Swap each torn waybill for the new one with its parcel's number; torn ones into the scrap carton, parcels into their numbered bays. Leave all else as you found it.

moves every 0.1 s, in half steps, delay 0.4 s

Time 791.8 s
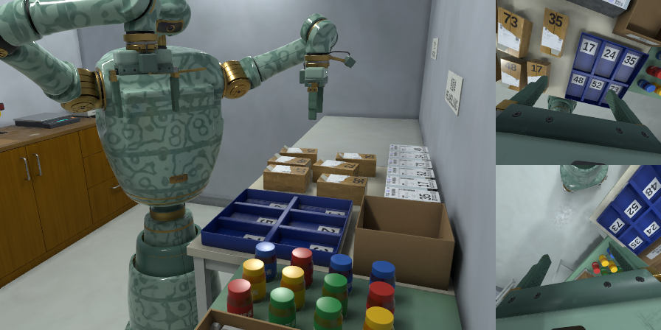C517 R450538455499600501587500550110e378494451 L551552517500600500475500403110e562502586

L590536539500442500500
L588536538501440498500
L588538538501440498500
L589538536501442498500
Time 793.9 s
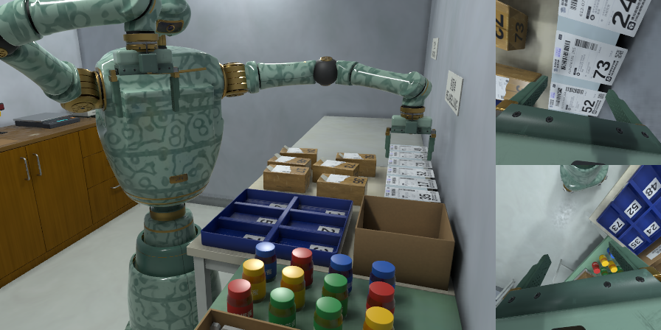C517 R450538455499600500587500550110e378494451 L625591538500600500594500465110e568525581

hold
L496506500
L494514500
L493520501
L493520501
L496516500
L500512500500502500500
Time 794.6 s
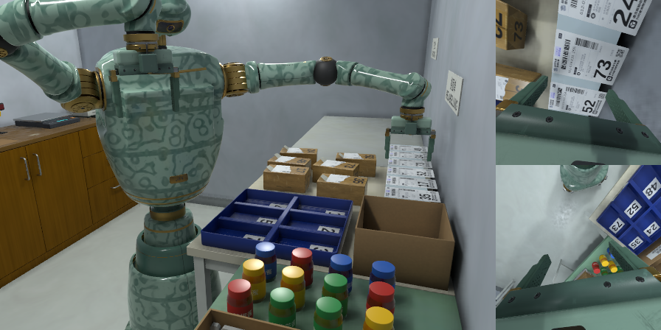C517 R450538455499600500587500550110e378494451 L625592538500600500594499465110e568525582

L500506500
hold
hold
L500500500
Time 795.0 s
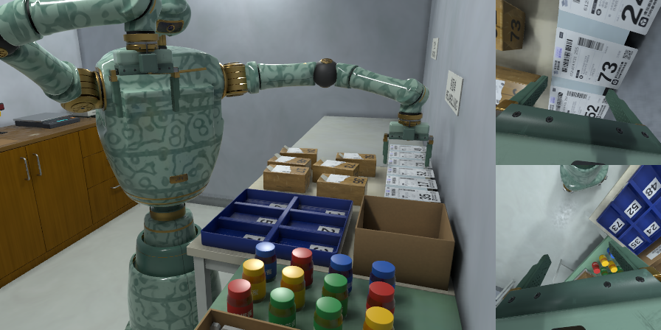C517 R450538455499600500587500550110e378494451 L624596538500600500594500465110e568526582

L500502500
L500502500
hold
hold
L497502501
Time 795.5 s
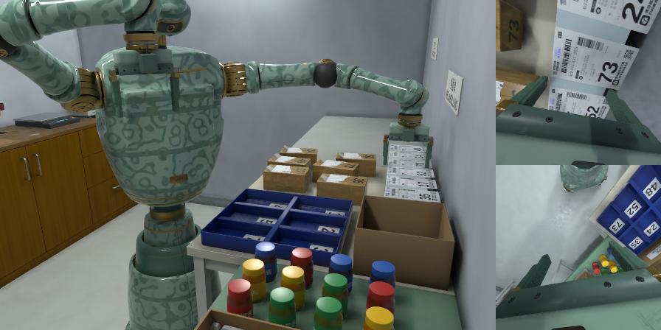C517 R450538455499600500587500550110e378494451 L624597538500600500593500464110e568527582

L499504502
L499504502
L500504500
hold
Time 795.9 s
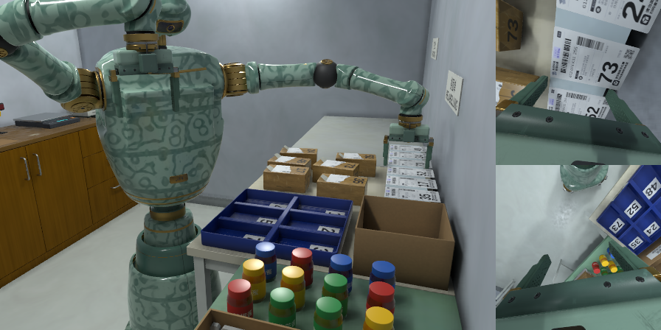C517 R450538455499600500587500550110e378494451 L624597538500600500593500464110e568527582

hold
hold
hold
hold
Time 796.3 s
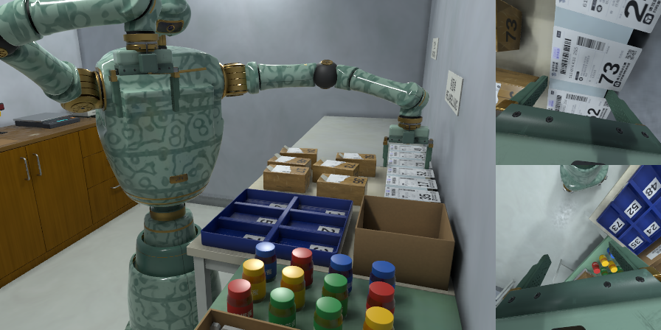C517 R450538455499600500587500550110e378494451 L624598538500600500593500464110e568528582

L499504502
L499510502
L499512502
L499512502
L500512500
L500512500
L497508501
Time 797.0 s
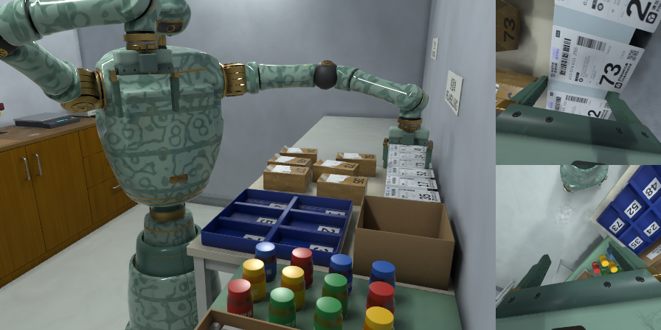C517 R450538455499600500587500550110e378494451 L624600538500600500593500464110e568528581

hold
hold
L500498500500500500478
hold
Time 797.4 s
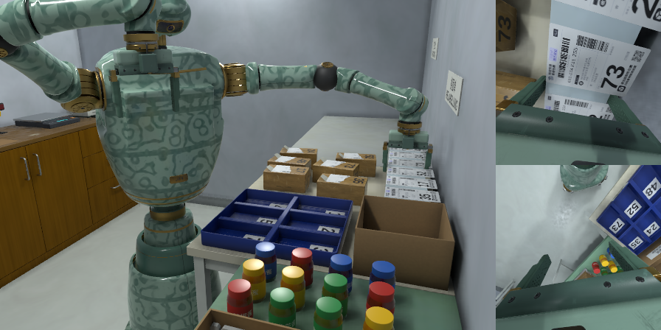C517 R450538455499600500587500550110e378494451 L624603538500600500593500464110e568529581

hold
hold
hold
hold
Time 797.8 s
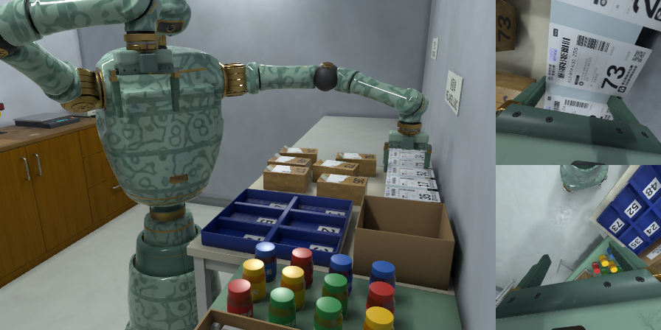C517 R450538455499600500587500550110e378494451 L624603538500600500593500464105e568529581

hold
L499494502500500500500
L499490502
L499482502
L497474501
L498472499
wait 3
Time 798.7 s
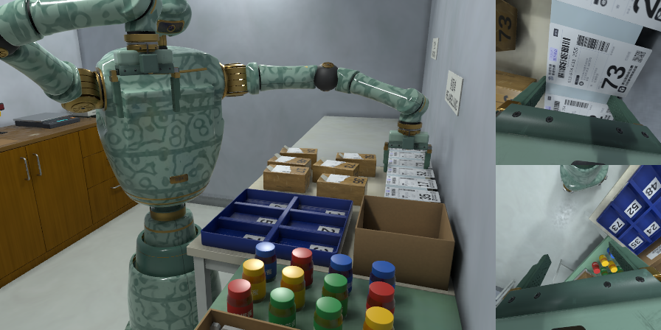C517 R450538455499600501587500550110e378494451 L624603538499600500593501464105e568529581

L495480502
L492480503
L490480504
L487482506
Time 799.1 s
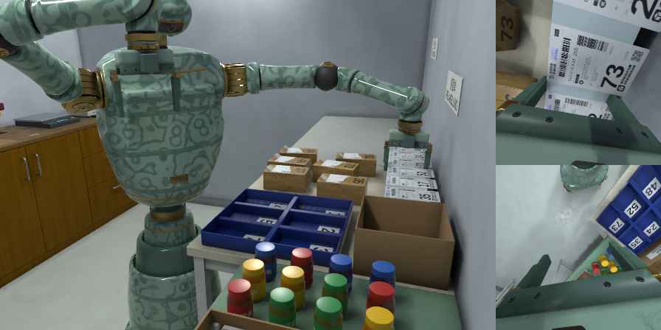C517 R450538455499600500587500550110e378494451 L624602538499600500593501465105e568529581

hold
hold
hold
hold
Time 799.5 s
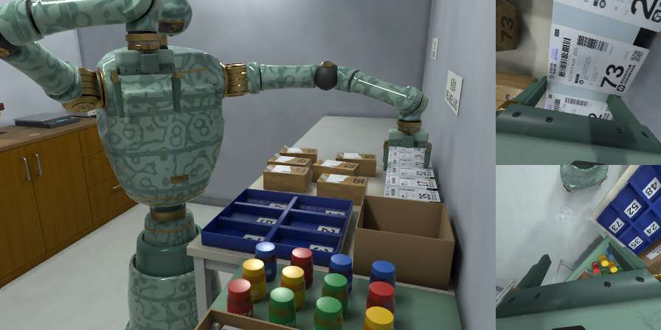C517 R451538455499600501587501550110e378494451 L624601538500600500594500465105e568528583

hold
L488486504
L484490507
L480490507
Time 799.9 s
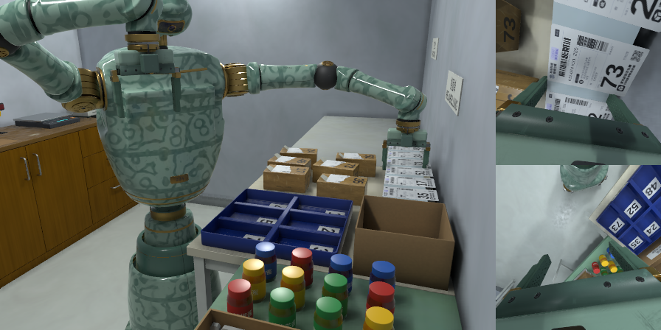C517 R451538455499600501587501550110e378494451 L623601539500600500593500464105e568528584

L477492508
L475494509
L477494510
L475494509
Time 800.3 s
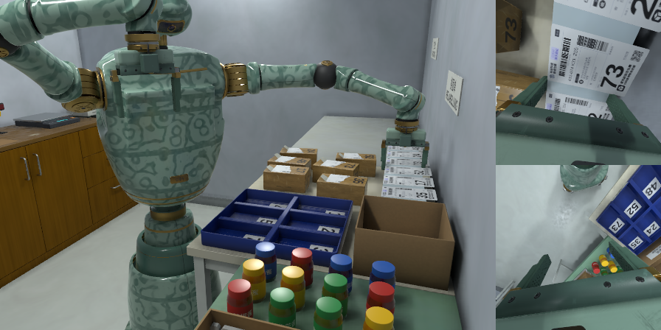C517 R450538455499600501587500550110e378494451 L622601539501600500593499464105e568528585

L475494509
L478494506
L476494505
L481494505
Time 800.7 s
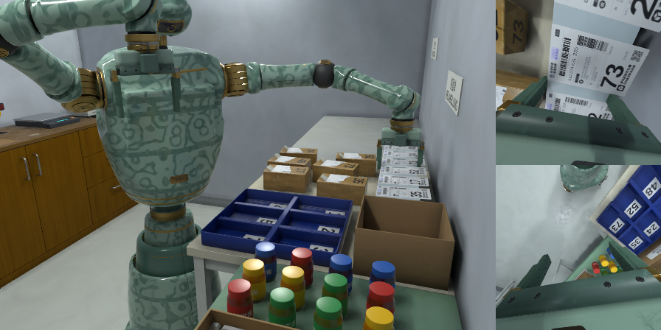C517 R450538455499600501587500550110e378494451 L619601540501600500594500465105e567528589

hold
hold
L495494502
L497496501500498500510
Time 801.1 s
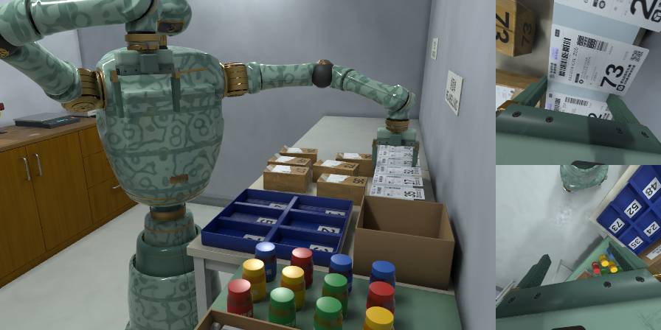C517 R450538455499600501587500550110e378494451 L615601541500600500593500464105e567528593

hold
hold
hold
hold
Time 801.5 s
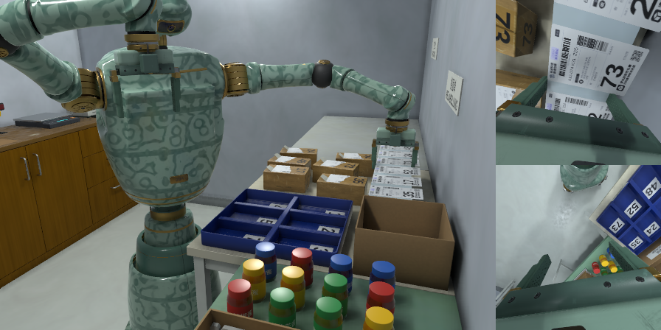C517 R450538455499600501587500550110e378494451 L615601541500600500593501464105e567528593

hold
hold
L497490503
L497480503500500500500
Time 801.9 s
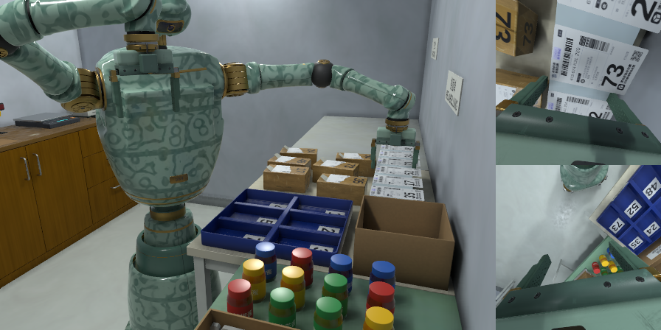C517 R450538455499600501587500550110e378494451 L615600541500600500593500464110e567528592

L497470501
L497462503500502500500
L490456504500512500500
L485456505500526500500
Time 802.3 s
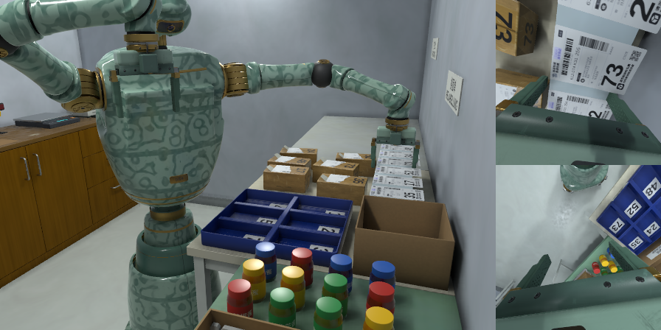C517 R450538455499600501587500550110e378494451 L615599541500600500593500464110e567528593

L475466507500544500500
L464478509500560500497
L459486511502570501500
L458492513502572501500
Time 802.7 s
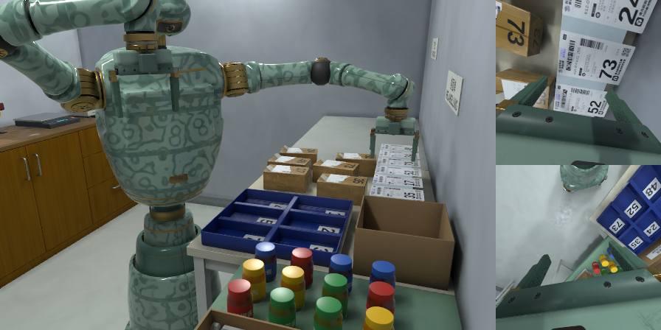C517 R450538455499600501587500550110e378494451 L614591542500600500591500458110e566526595

L459492511501572503500
L457492511501574503500
L457492511500574500500
L458492513500572500497
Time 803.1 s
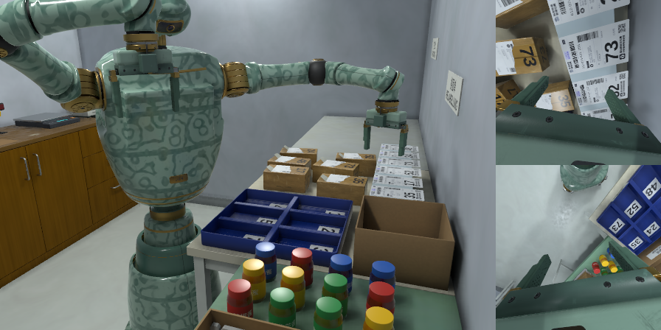C517 R450538455499600501587500550110e378494451 L606586544501600500562500421107e564527602

L458492513501572503500
L459492511501574503500
L457492511500574500500
L457492511500572500497
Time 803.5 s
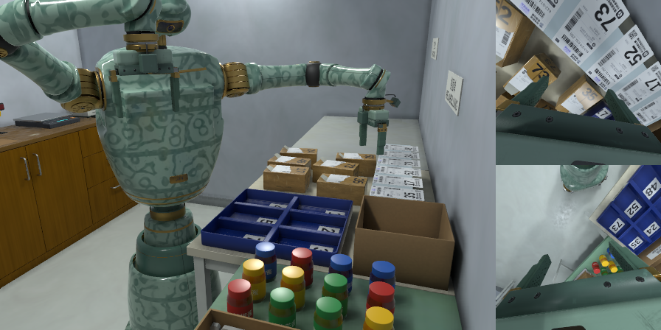C517 R450538455499600501587500550110e378494451 L597585546501600500510500401107e562529609

L459492511502572501500
Re500498500 L459492511501572503500e491516518
L461492510501568503500
L464492509500562500500
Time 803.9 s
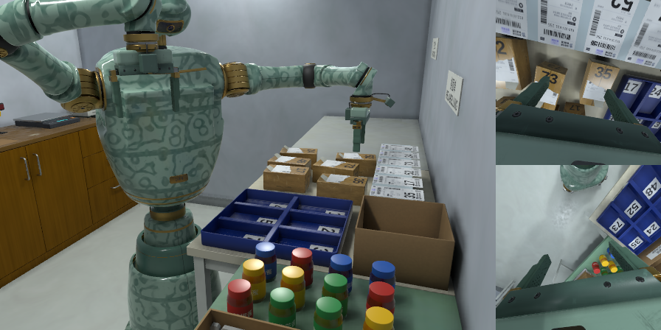C517 R450538455499600501587500550110e378494451 L588583549501600500455500411101e559531615

L475496507500542500500
L488496504500520500500
hold
hold
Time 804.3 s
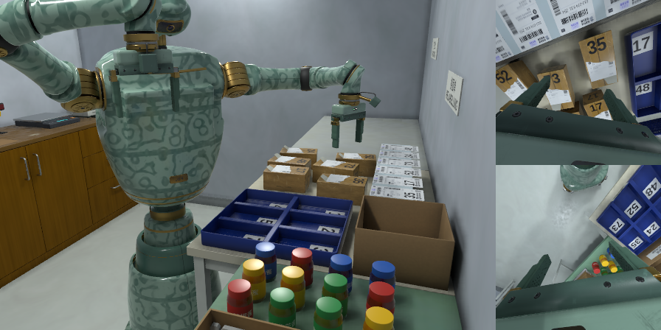C517 R450538455499600501587500550110e378493451 L579581551500600500416500446101e557534620

hold
L498500499
L499500497 B500500501
L500498494500502500500 B500500503
L499498491 B500500504
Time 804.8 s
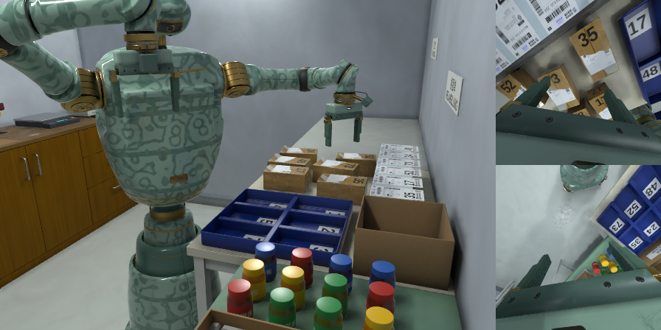C517 R450538455499600500587500550110e378493451 L577581552500600500409500459101e556535621

L498500488500502500500 B500500505
L497500486500502500500 B500500507
L498498484500504500500 B500500508
L499498482500504500500 B500500509
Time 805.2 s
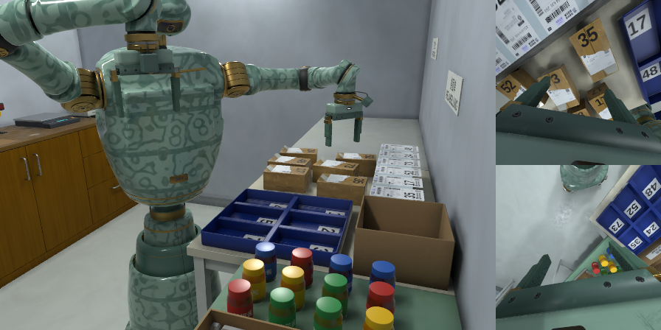C517 R450538455499600500586500550110e379493451 L577581552500600500409500459101e556534621

L498500480500504500500 B500500510
L497500475500504500500 B500500512
L496498472500506500500 B500500513
L497498471500506500500 B500500514
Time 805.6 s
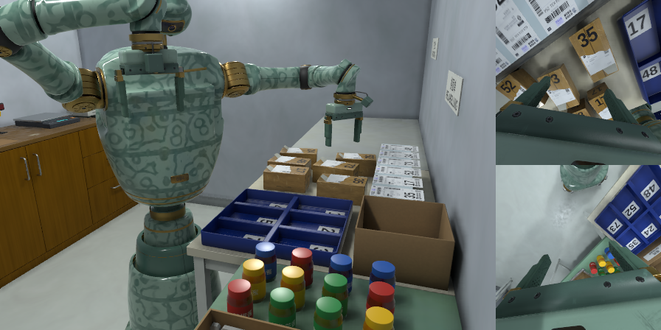C517 R453538456499600500585500552110e381493450 L577581552500600500409500459101e557533621

L498498469498506499500 B500500515
L496498466498506499500 B499500516
L495498465500506500500 B499500517
L494498463500508500500 B500500518
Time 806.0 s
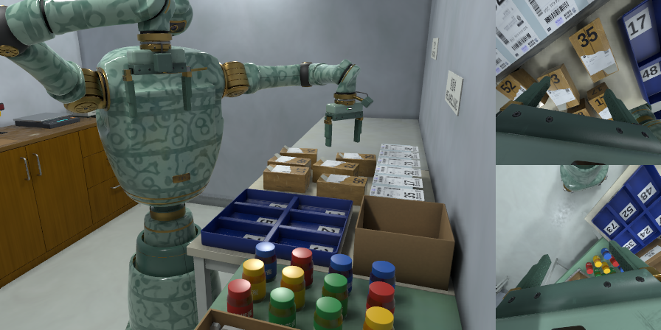C517 R457538457499600500583500555110e385493449 L577581552500600500409500459101e557530621

L495500459500508500500 B500500519
L496500457500508500500 B500500519
L495498459498508499500e516482466 B500500520
L494498457498508499500e515480463 B500500521
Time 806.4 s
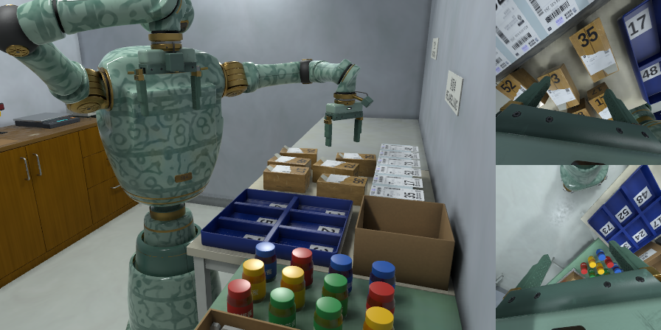C517 R462538459499600500580500560110e391493447 L577581552500600500409500459101e558527622

L495498455500510500500e515482458 B500500522
L495498453500510500500e515484458 B500500523
L494498450498508499500 B500500523
L494498452498508499500 B499500523
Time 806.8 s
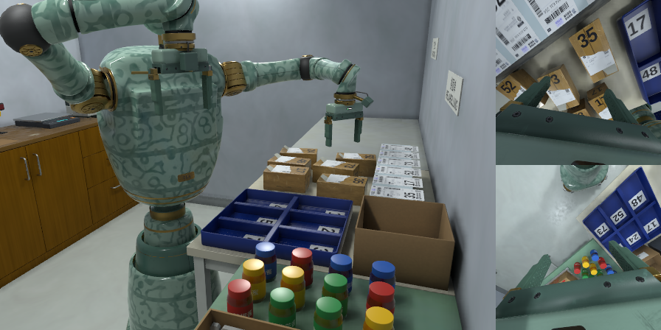C517 R469538461499600500577500564110e398493445 L577581552500600500409500459101e558524622

L494498452500510500500 B499500524
L492500449500510500500 B500500524
L493500448498510499500 B500500524
L495500448500510500500 B500500524
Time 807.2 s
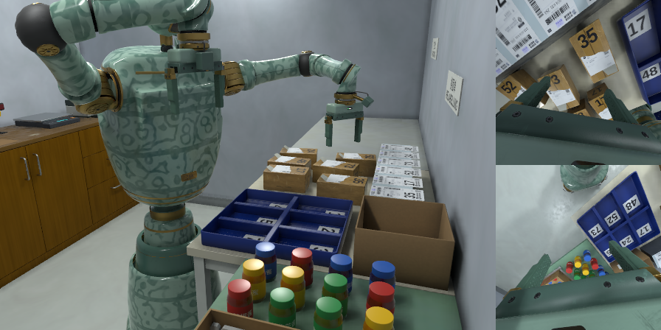C517 R477538464499600500571500570110e409493443 L577581551500600500409500459101e557519621

L494496450500510500500 B500500525
L492498449498510499500 B500500525
L492500449498510499500 B500500524
L493498448500510500500 B500500524
